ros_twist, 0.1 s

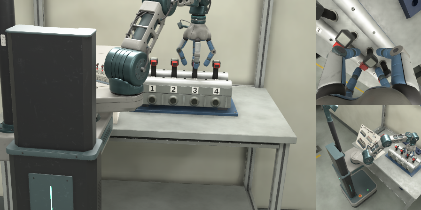R 533 -374 195, 0 0 -100, 7 -100 0, 66, tips 0 -42 158, 43 0 158, 0 43 158, -43 0 158. Base. Camera -1333 -370 660, 94 7 -33, 9 -100 4

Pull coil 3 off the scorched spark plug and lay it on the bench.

twist: {linear: {x: 0.000, y: 0.000, z: 0.000}, angular: {x: 0.00, y: 0.00, z: 0.00}}
gripper: {position: 0.066}
thumb: {thumb_x: 0.000, thumb_y: 0.000, thumb_z: 0.000}
index: {index_x: 0.000, index_y: 0.000, index_z: 0.000}
middle: {middle_x: 0.000, middle_y: 0.000, middle_z: 0.000}
ring: {ring_x: 0.000, ring_y: 0.000, ring_z: 0.000}
cmd_vel: {linear: {x: 0.000, y: 0.000}, angular: {z: 0.00}}
